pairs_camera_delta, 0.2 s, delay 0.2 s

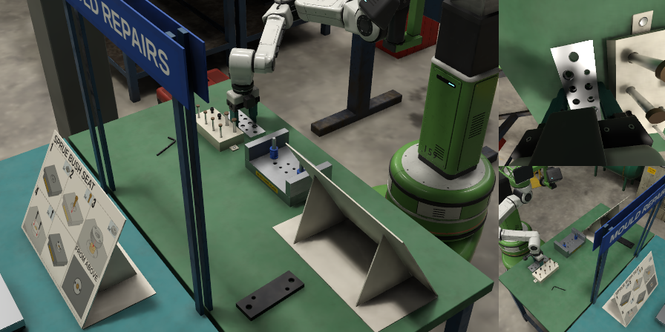R -17 -142 2192, 3 79 61, -83 35 -42, 58. Base. Camera 2103, -3 -79 -61

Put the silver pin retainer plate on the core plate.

position x=+0 y=-47 z=-41 rotation rx=+0.1 ry=+0.0 rz=-0.1 grip=-10 | base forward=+0 left=+0 turn_left=+0.0
